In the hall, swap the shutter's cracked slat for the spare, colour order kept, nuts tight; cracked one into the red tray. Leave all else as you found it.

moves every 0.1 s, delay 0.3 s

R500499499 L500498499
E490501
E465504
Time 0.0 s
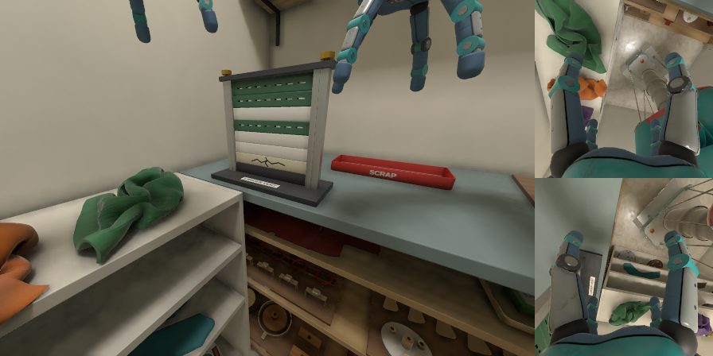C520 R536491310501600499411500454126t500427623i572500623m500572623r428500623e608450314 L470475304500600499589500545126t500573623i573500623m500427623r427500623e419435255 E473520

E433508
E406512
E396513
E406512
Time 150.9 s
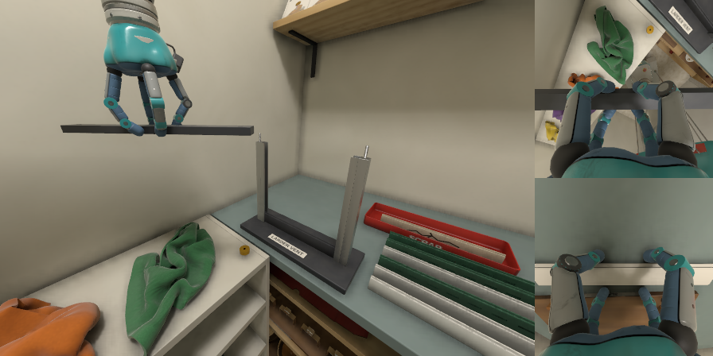C521 R667589263500600500521500598071t500457623i542500623m500542623r458500623e648465247 L458507323501600500579499561037t500525622i525500622m500475622r476500622e404461274 E488521

Rt500505500i495500500m500494500r505500500 Lt499479490i476508488m494524488r530508483
Rt500505500r505500500 Lt499479490i476508488m494524488r530508483
Rt500505500i495500500m500494500r505500500 Lt499479490i476508488m494524488r530508483
Rt500505500i495500500m500494500r505500500 Lt499479490i476508488m494524488r530508483
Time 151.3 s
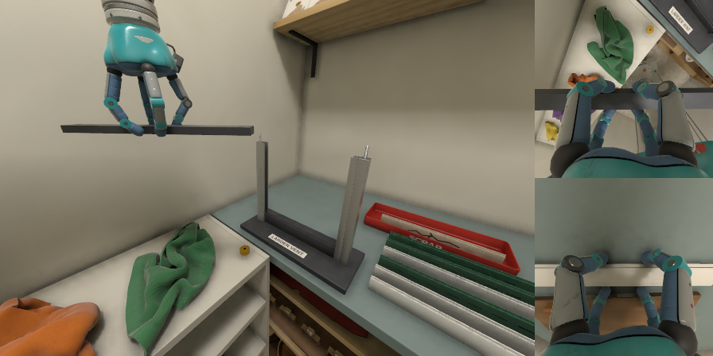C521 R667590264500600500521500598058t500464623i538500623m500536624r463500623e648467248 L458507323501600500579499561037t500525622i525500622m500475622r476500622e404461275 E488521

Rt500499500i495500500m500499500r506500500 Lt499479490i476508488m494524488r530508483
Rt500499500i495500500r501500500 Lt499479490i476508488m494524488r530508483
Rt500508498i490500498m500488497r511500497 Lt499479490i476508488m494524488r530507483
Rt500517495i478500493m500476491r522500492 Lt499479490i476508488m494524488r530507483
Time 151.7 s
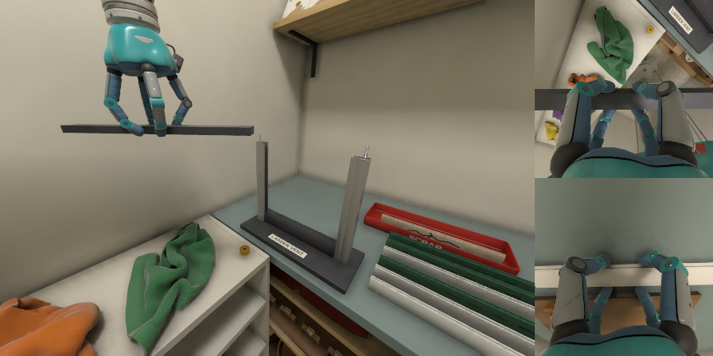C521 R667590263500600500521500598052t500467623i534500623m500532624r466500624e648467248 L458507323501600500579499561037t500525622i525500622m500475622r476500622e404461275 E488521

Rt500523491i470500487m500468485r531500486 Lt499479490i476508488m494524488r530507483
Rm500472486r528500487 Lt499479490i476508488m494524488r530507483
Rt500517493 Lt499479490i476508488m494524488r530507483
Rm500474488r525500489 Lt499479490i476508488m494524488r530507483
R500500499r522500491 Lt499479490i476508488m494524488r530507483
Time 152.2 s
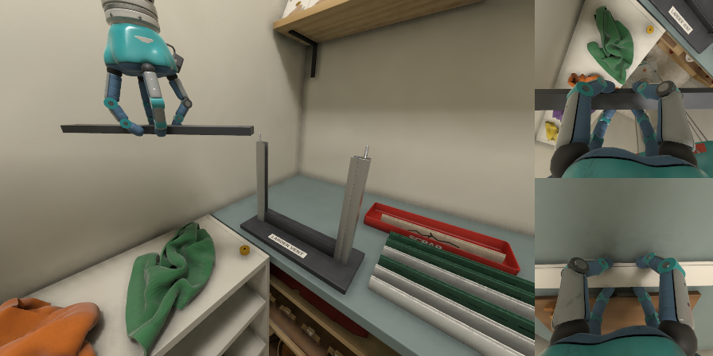C521 R667590264500600500521500598042t500472622i530500622m500527622r471500622e649467248 L458507323501600500579499561037t500525622i525500622m500475622r476500622e404461275 E488521

R500493499r523500489 L499498498t499479490i476508488m494524488r530507483
R499482499 L498498496t499479490i476508488m494524488r530507483
R498466499 L496498493t499479490i476508488m494524488r530507483
R497455501 L494498491t499479490i476508488m494524488r530507483
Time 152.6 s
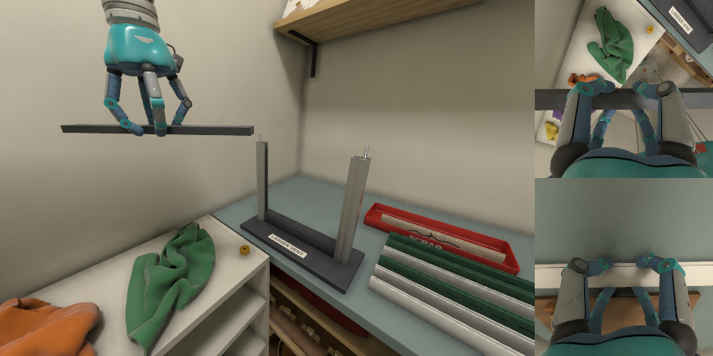C521 R667589263500600500521500598040t500472622i530500622m500526621r473500621e648466248 L458507323501600500579499561037t500525622i525500622m500475622r476500622e404461275 E488521

R489455508 L493498489t499479490i476508488m494524488r530507483
R479460515 L492498487t499479490i476508488m494524488r530507483
R472464522 L490498486t499479490i476508488m494524488r530507483
R467466526 L488498484t499479490i476508488m494524488r530507483
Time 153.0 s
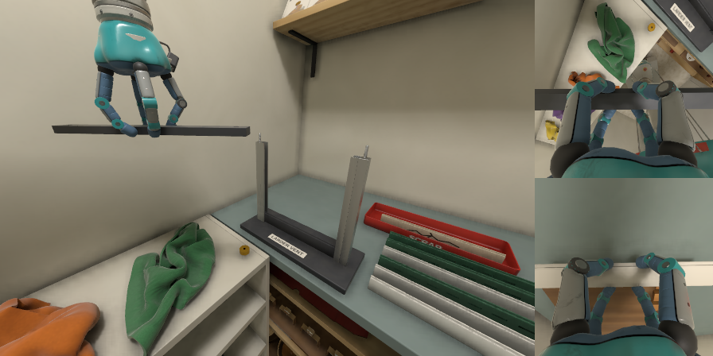C521 R666577264500600500521500598040t500472622i530500622m500526621r473500621e647455243 L457507321501600500579499561037t500525622i525500622m500475622r476500622e402461273 E488521

R465468527 L488498482t499479490i476508488m494524488r530507483
R465469527e495489493 L488498481t499479490i476508488m494524488r530507483
R465469528 L487498481t499479490i476508488m494524488r530507483
R465468528 L487498481t499479490i476508488m494524488r530507483
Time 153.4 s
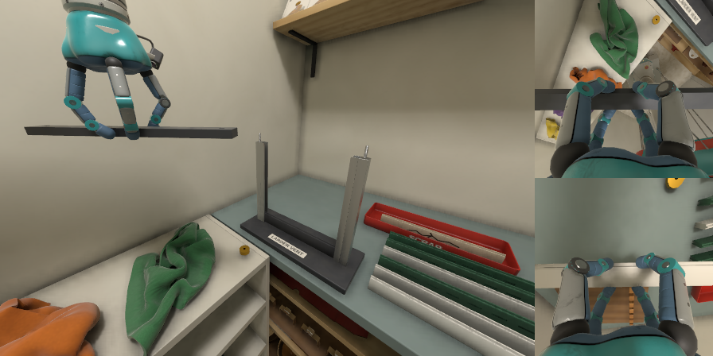C521 R653559275500600500521500598040t500472622i530500622m500526621r473500621e642441238 L452507314501600500579499561037t500525622i525500622m500475622r476500622e393461268 E488521

R465469527 L487498482t499479490i476508488m494524488r530507483
R465469526 L487498482t499479490i476508488m494524488r530507483
R464469525 L488498482t499479490i476508488m494524488r530507483
R463469525 L488498482t499479490i476508488m494524488r530507483
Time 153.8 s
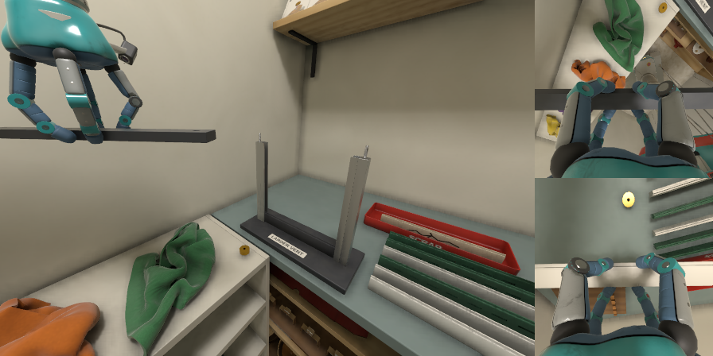C521 R638546287500600500521500598040t500472622i530500622m500526621r473500621e640439236 L446507306501600500579499561037t500525622i525500622m500475622r476500622e386461263 E488521

R462469524500496501500 L488498482t499479490i476508488m494524488r530507483
R462469523500493500500 L488498483t499479490i476508488m494524488r530507483
R463469522500492500500 L490498485t499479490i476508488m494524488r530507483
R462469521500492501500 L491498487t499479490i476508488m494524488r530507483
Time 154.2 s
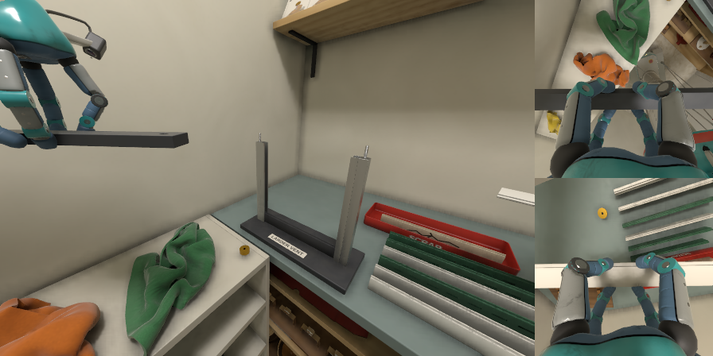C521 R624534298500600500521500598040t500472622i530500622m500526621r473500621e641440238 L441507299501600500579499561037t500525622i525500622m500475622r476500622e381461258 E488521

R461471521500492501500 L493498489t499479490i476508488m494524488r530507483
R460473521500491500500 L494498491t499479490i476508488m494524488r530507483
R460476522500492500500e493532546 L496498493t499479490i476508488m494524488r530507483
R459480523500494500500e486529549 L497498495t499479490i476508488m494524488r530507483
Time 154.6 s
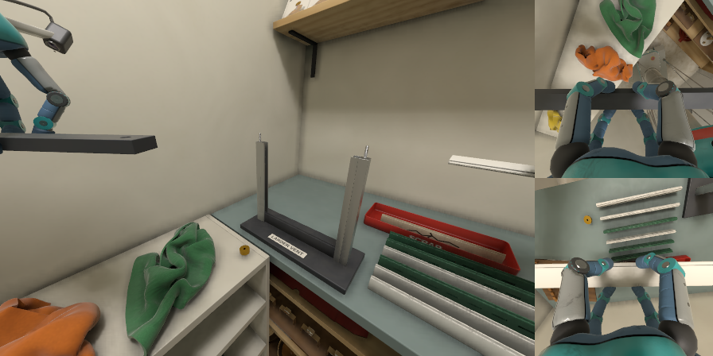C521 R605519309500600500508500600040t500472622i530500622m500526621r473500621e644452251 L436506292501600500579499561037t500525622i525500622m500475622r476500622e375460251 E488521

R457485524e478524551 Lt499479490i476508488m494524488r530507483
R455489524500499500500e472521550 Lt499479490i476508488m494524488r530507483
R455493525 Lt499479490i476508488m494524488r530507483
R454497525500500501500 L500498499t499479490i476508488m494524488r530507483
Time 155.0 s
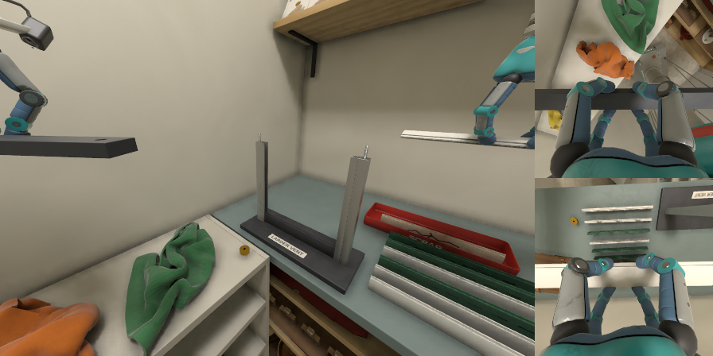C521 R586509319500600500498500600040t500472622i530500622m500526621r473500621e638465272 L434506290501600500579499561037t500525622i525500622m500475622r476500622e373460249 E488521

R453499525e462503537 Lt499479490i476508488m494524488r530507483
R453498526e460498533 Lt499479490i476508488m494524488r530507483
R453497526e457494530 Lt499479490i476508488m494524488r530507483
R453499526e456493526 Lt499479490i476508488m494524488r530507483
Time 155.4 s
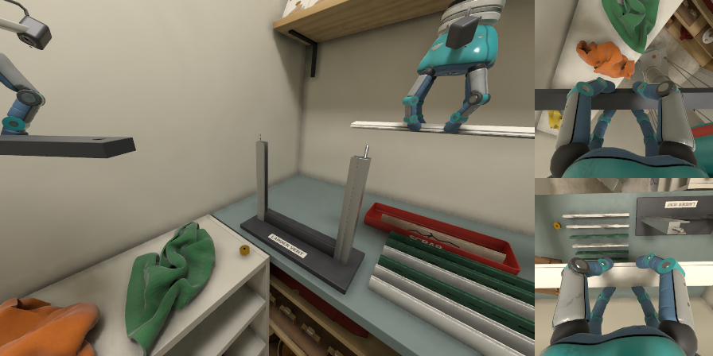C521 R569507329500600500497500600040t500472622i530500622m500526621r473500621e626471288 L434506290501600500579500561037t500525622i525500622m500475622r476500622e373460249 E488521

R453498526e453494523 Lt499479490i476508488m494524488r530507483
R454498526e451499520 Lt499479490i476508488m494524488r530507483
R455498525e450499516 L500498499t499479490i476508488m494524488r530507483
R459498522500500501500e453496511 Li476508488m494524488r530507483
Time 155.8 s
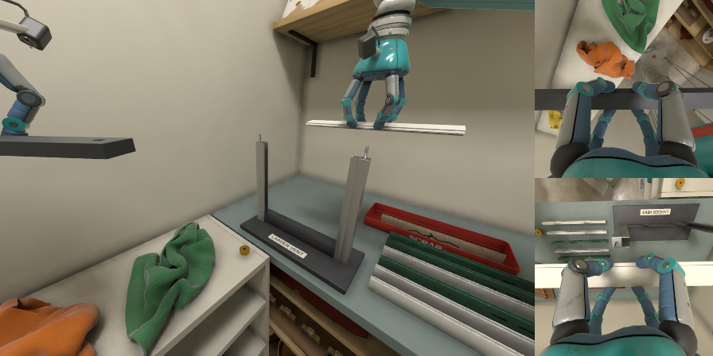C521 R548507341500600500497501600040t500472622i530500622m500526621r473500621e607468301 L434507290501600500579500561037t500525622i525500622m500475622r476500622e373460249 E488521

R469498516e464497506 Li476508488m494524488r530507483
R479499511 Li476508488m494524488r530507483
R490502506499500503500 Li476508488m494524488r530507483
R498507501496500505500 Li476508488m494524488r530507483
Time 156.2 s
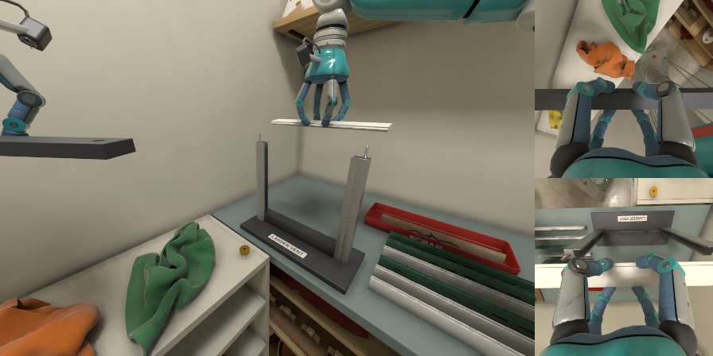C521 R528507352500600499497501600040t500472622i530500622m500526621r473500621e585467308 L434507290501600500579500561037t500525622i525500622m500475622r476500622e374460249 E488521

R501510500494500506500 Li476508488m494524488r530507483
R501509500494499506500 Li476508488m494524488r530507483
R501505499 Lt499479490i476508489m494524488r530507483
R501500498499500501500 Lt499479490i476508489m494524488r530507483
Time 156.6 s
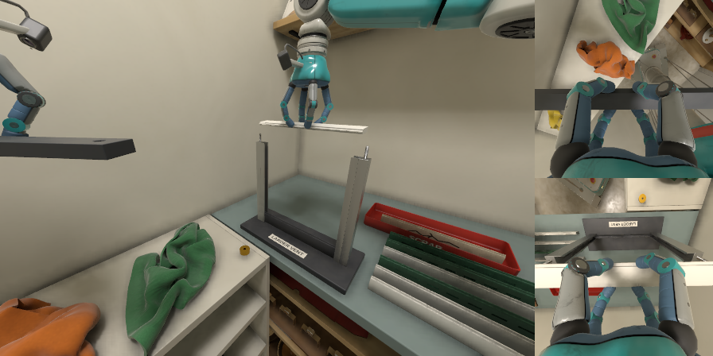C521 R522510355496600495497505600040t500472622i530500622m500526621r473500621e578469310 L434507290501600500579500561037t500525622i525500622m500475622r476500622e373460249 E488521

R501498498 Lt499479490i476508488m494524488r530507483
Lt499479490i476508488m494524488r530507483
Lt499479490i476508488m494524488r530507483
Lt499479490i476508488m494524488r530507483
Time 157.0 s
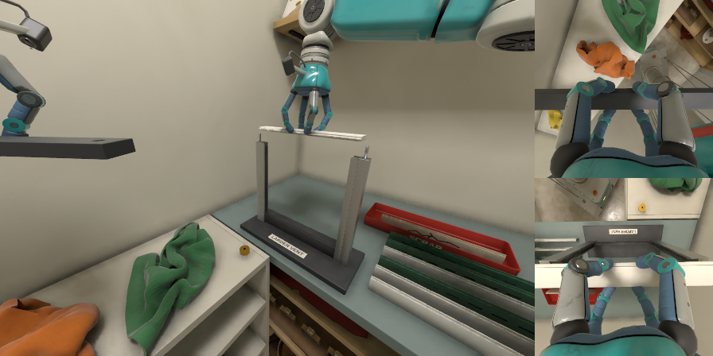C521 R522512355491599490496509599040t500472622i530500622m500526621r473500621e578471310 L434507290501600500579500561037t500525622i525500622m500475622r476500622e373460249 E488521

R500499499 Lt499479490i476508488m494524488r530507483
R499504499 Lt499479490i476508488m494524488r530507483
R499510499 Lt499479490i476508488m494524488r530507483
R500514499 Lt499479490i476508488m494524488r530507483
R500514499 Lt499479490i476508488m494524488r530507483
R500510499 Lt499479490i476508488m494524488r530507483
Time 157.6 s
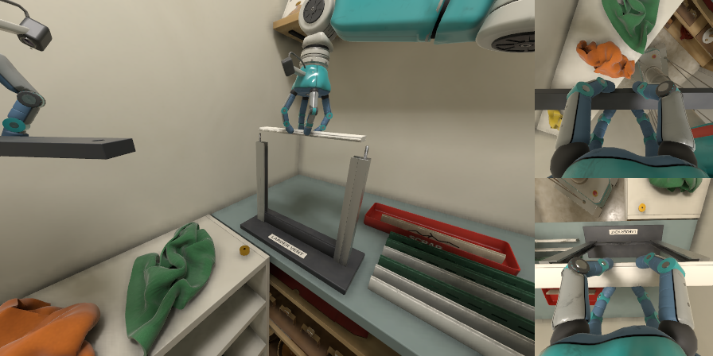C521 R522514355491599490496509599040t500472622i530500622m500526621r473500621e578472310 L434507290501600500579500561037t500525622i525500622m500475622r476500622e373460249 E488521

R500507499 Lt499479490i476508488m494524488r530507483
Lt499479490i476508488m494524488r530507483
Lt499479490i476508488m494524488r530507483
Lt499479490i476508488m494524488r530507483
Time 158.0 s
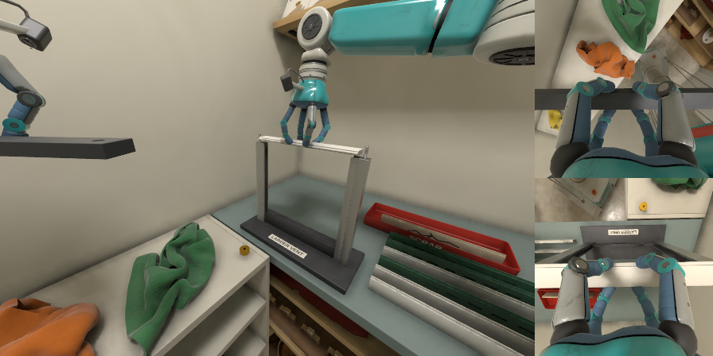C521 R522520355491599490496509599040t500472622i530500622m500526621r473500621e579475310 L434507290501600500579500561037t500525622i525500622m500475622r476500622e373460249 E488521

Lt499479490i476508488m494524488r530507483
R500500498i474500489m500476489r523500490 Lt499479490i476508488m494524488r530507483
R500499499500501500500t500510496i482500493m500484494r515500495 Lt499479490i476508488m494524488r530507483
Rt500497500i498500499m500502500r498500500 Lt499479490i476508488m494524488r530507483
R500499499500500500500t500487501i510500501m500514502r486500502 Lt499479490i476508488m494524488r530507483
Rt500486501i512500501m500517502r484500502 Lt499479490i476508488m494524488r530507483
Rt500485501i514500501m500519502r482500502 Lt499479490i476508488m494524488r530507483
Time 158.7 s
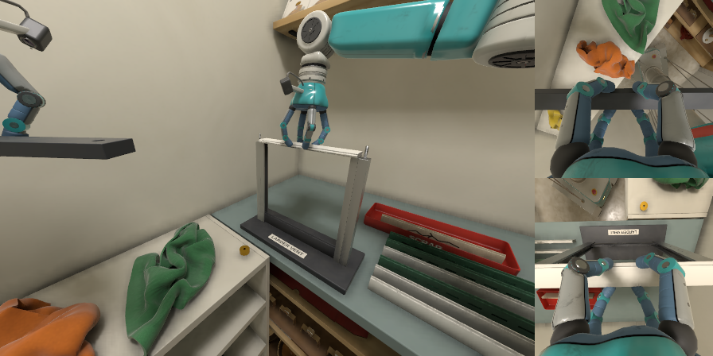C521 R522520355492599490497510599040t500472622i530500622m500526621r473500621e578475310 L434507290501600500579500561037t500525622i525500622m500475622r476500622e373460249 E488521

Rt500494500i508500500m500509500r492500500 Lt499479490i476508488m494524488r530507483
Rt500499500i502500500m500503500r498500500 Lt499479490i476508488m494524488r530507483
R501496499501500500500t500502500m500499500 Lt499479490i476508488m494524488r530507483
R501490498504500498500 Lt499479490i476508488m494524488r530507483
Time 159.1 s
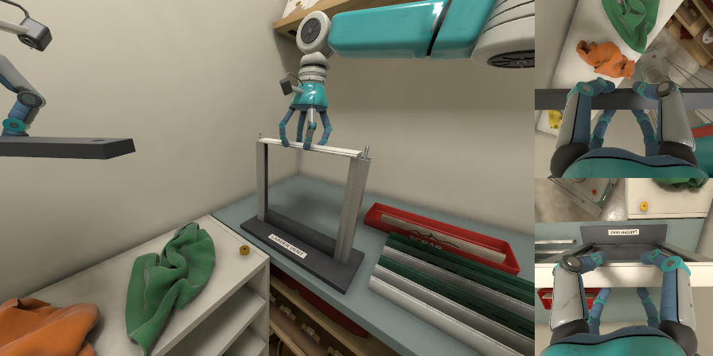C521 R522521355492599490497510599071t500457623i542500624m500542624r458500623e578475310 L434507290501600500579500561037t500525622i525500622m500475622r476500622e373460249 E488521

R500484498507500494500t500504500i496500500m500496500r504500500 Lt499479490i476508488m494524488r530507483
R498483497509500492500t500512500i488500500m500488500r512500500 Lt499479490i476508488m494524488r530507483
R496485495510500491500t500512500i488500500m500488500r512500500 Lt499479490i476508488m494524488r530507483
R496487493512500489500t500503500i497500500m500497500r502500500 Lt499479490i476508488m494524488r530507483
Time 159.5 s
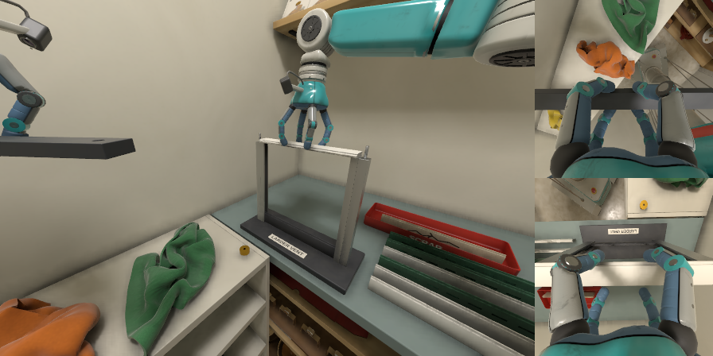C521 R522518355494600494497506600071t500458623i542500623m500542623r458500623e579473310 L434507290501600500579500561037t500525622i525500622m500475622r476500622e373460249 E488521

R495490492513500488500t500506498i489500497m500489497r510500497 Lt499479490i476508488m494524488r530507483
R493492491513499488500t500503500i496500500m500496500r504500500 Lt499479490i476508488m494524488r530507483
R493493491513499488500t500508498i489500497m500489497r511500497 Lt499479490i476508488m494524488r530507483
R493494492513499488500t500513496i481500493m500481493r519500493e488487499 Lt499479490i476508488m494524488r530507483
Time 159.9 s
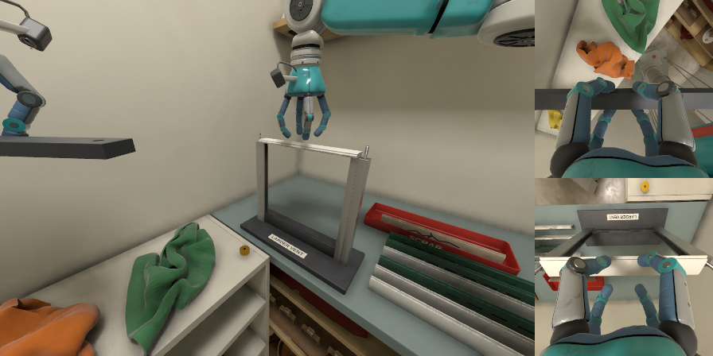C521 R521513354507599508496492600051t500468623i533500624m500533624r467500623e578469310 L434507290501600500579500561037t500525622i525500622m500475622r476500622e373460249 E488521

R494495492512500488500t500501500i497500499m500497499r503500499e486483498 Lt499479490i476508488m494524488r530507483
R494497492513500487500t500496502i506500502m500506502r494500502e485484497 Lt499479490i476508488m494524488r530507483
R495500493513499487500e482485497 Lt499479490i476508488m494524488r530507483
R496502495513499488500r493500503e481487497 Lt499479490i476508488m494524488r530507483
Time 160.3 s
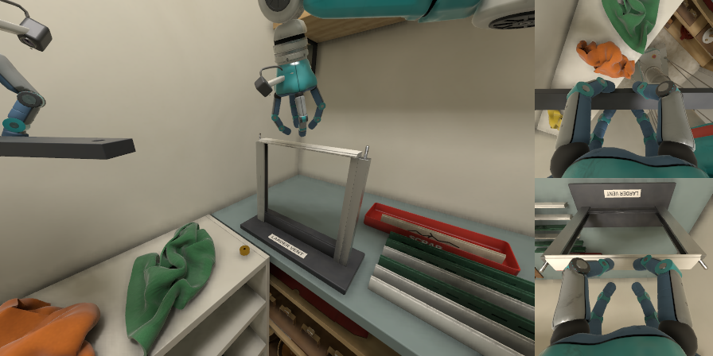C521 R518510351524593528492473596034t500475621i523500621m500523621r477500621e574464309 L434507290501600500579500561037t500525622i525500622m500475622r476500622e373460249 E488521

R497504496513500488500e479487496 Lt499479490i476508488m494524488r530507483
R497506496513500488500e477489495 Lt499479490i476508488m494524488r530507483
R498508497513500488500e475494495 Lt499479490i476508488m494524488r530507483
R499510497513500488500e473496494 Lt499479490i476508488m494524488r530507483
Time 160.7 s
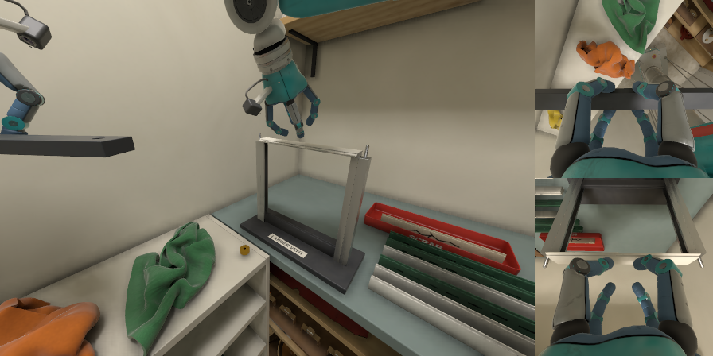C521 R516510350541579546484457589042t500472623i527500623m500527622r472500622e566457308 L434506290501600500579500561037t500525622i525500622m500475622r476500622e374460249 E488521

R499510497513500488500e471497493 Lt499479490i476508488m494524488r530507483
R499510498513500488500e470500492 Lt499479490i476508488m494524488r530507483
R499510498513500488500e470503491 Lt499479490i476508488m494524488r530507483
R500511498513500488500e470508491 Lt499479490i476508488m494524488r530507483
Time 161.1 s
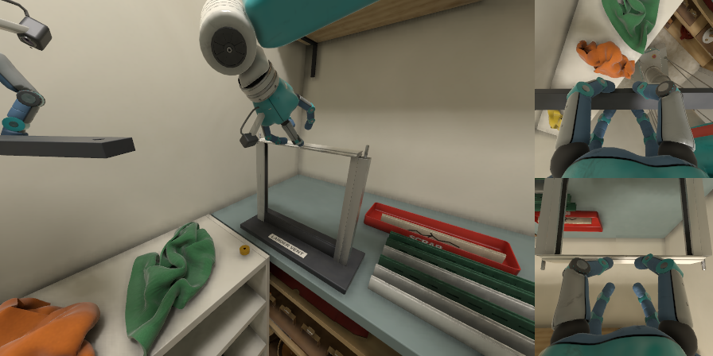C521 R516513349553559560475443578043t500471623i528500623m500528623r471500623e555454306 L434506290501600500579500561037t500525622i525500622m500475622r476500622e373460249 E488521

R500510498513500488500e473514492 Lt499479490i476508488m494524488r530507483
R500510498513501488500e476521493 Lt499479490i476508488m494524488r530507483
R500510498512500489500 Lt499479490i476508488m494524488r530507483
R500505499507500494500 Lt499479490i476508488m494524488r530507483
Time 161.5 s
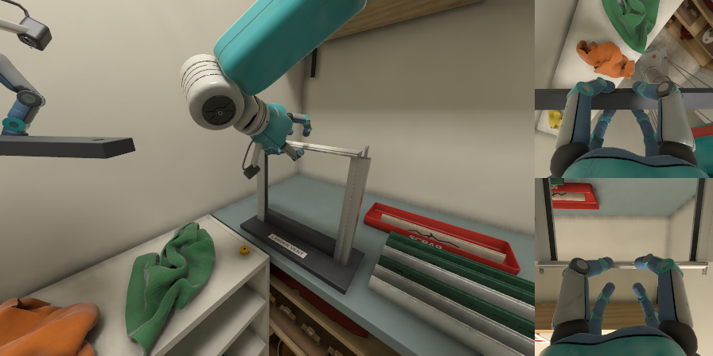C521 R516519349563532571461434564043t500471623i528500623m500528623r471500623e539457301 L434507290501600500579500561037t500525622i525500622m500475622r476500622e373460249 E488521

R500500499502500498500 Lt499479490i476508488m494524488r530507483
Lt499479490i476508488m494524488r530507483
Lt499479490i476508488m494524488r530507483
Lt499479490i476508488m494524488r530507483
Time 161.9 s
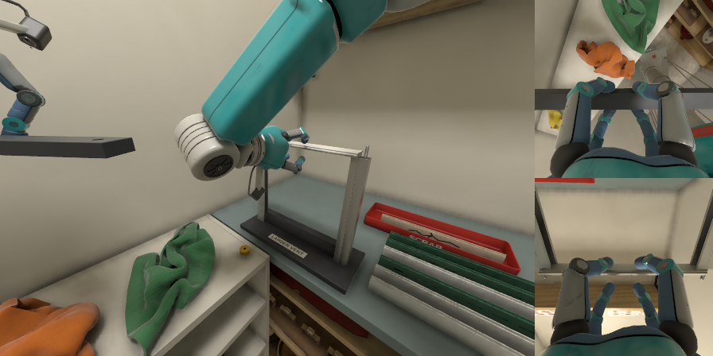C521 R516522349566514574453431555043t500471623i528500623m500528623r471500623e534463300 L434507290501600500579500561037t500525622i525500622m500475622r476500622e374460249 E488521

R501499499 Lt499479490i476508488m494524488r530507483
Lt499479490i476508488m494524488r530507483
R504497501 Lt499479490i476508488m494524488r530507483
R507496503 Lt499479490i476508488m494524488r530507483
R508497505 Lt499479490i476508488m494524488r530507483
R508498507t500504500i497500500m500497500r504500500 Lt499479490i476508488m494524488r530507483
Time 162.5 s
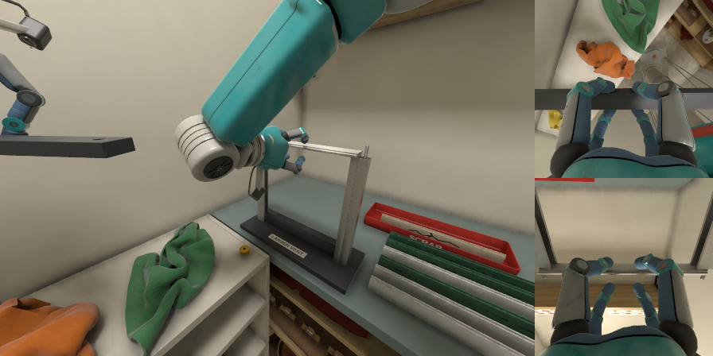C521 R516522349566514574453431555043t500471623i528500623m500528623r471500623e534463300 L434506290501600500579500561037t500525622i525500622m500475622r476500622e373460249 E488521

R508499507t500505500i496500500m500496500r505500500 Lt499479490i476508488m494524488r530507483
R507499506t500505500r505500500 Lt499479490i476508488m494524488r530507483
R505498503t500505500i496500500m500496500r505500500 Lt499479490i476508488m494524488r530507483
R502498500t500505500i496500500m500496500r505500500 Lt499479490i476508488m494524488r530507483
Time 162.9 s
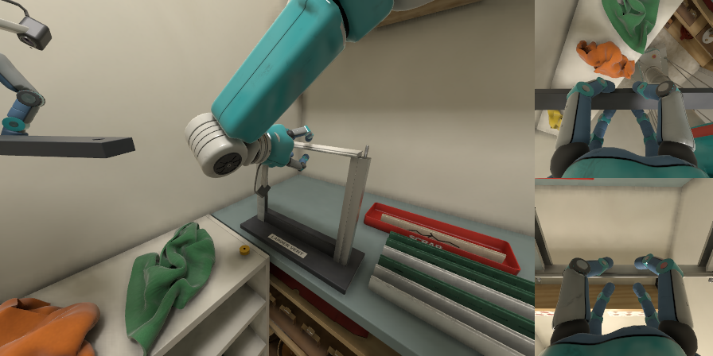C521 R519521352566514574453431555041t500473623i527500623m500527623r473500623e537462301 L434506290501600500579500561037t500525622i525500622m500475622r476500622e373460249 E488521

Rt500505500i496500500m500496500r505500500 Lt499479490i476508488m494524488r530507483
Rt500505500i496500500m500496500r505500500 Lt499479490i476508488m494524488r530507483
Rt500505500i496500500m500496500r506500500 Lt499479490i476508488m494524488r530507483
Rt500505500i496500500m500496500r506500500 Lt499479490i476508488m494524488r530507483
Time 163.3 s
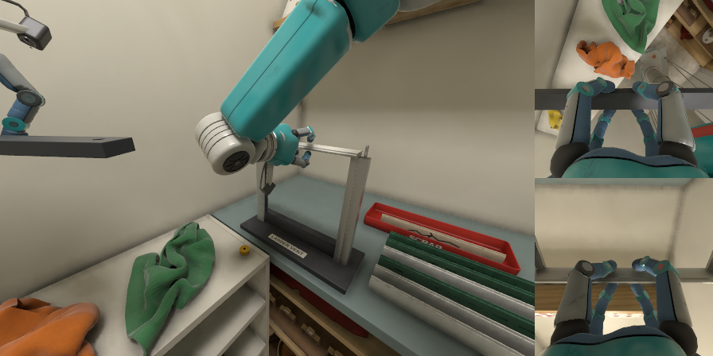C521 R521521353566514574453431555031t500479623i524500623m500524623r478500623e538462302 L434506290501600500579500561037t500525622i525500622m500475622r476500622e373460249 E488521

Rt500505500i496500500m500496500r506500500 Lt499479490i476508488m494524488r530507483
Rt500503500i496500500m500496500r506500499 Lt499479490i476508488m494524488r530507483
Rt500499499i496500500m500496500r501500499 Lt499479490i476508488m494524488r530507483
Rt500499499i496500500m500496500 Lt499479490i476508488m494524488r530507483
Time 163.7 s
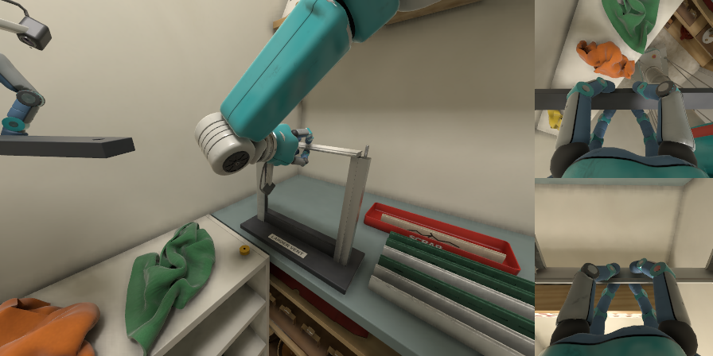C521 R521521353566514574453431555021t500484623i519500623m500519623r484500624e538462302 L434506290501600500579500561037t500525622i525500622m500475622r476500622e373460249 E488521

Ri495500500m500495500 Lt499479490i476508488m494524488r530507483
Rt500504498i496500498m500496498r506500497 Lt499479490i476508488m494524488r530507483
Rt500512494i486500492m500486492r517500491 Lt499479490i476508488m494524488r530507483
Rt500518490i477500484m500477484r526500484 Lt499479490i476508488m494524488r530507483
